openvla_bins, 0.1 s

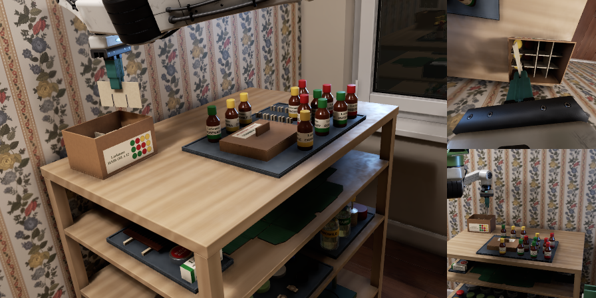R -267 -164 1029, 8 92 38, -40 38 -84, 2. Base. Camera 412, -8 -92 -38

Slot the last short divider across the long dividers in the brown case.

127 133 129 128 128 128 0 128 128 128
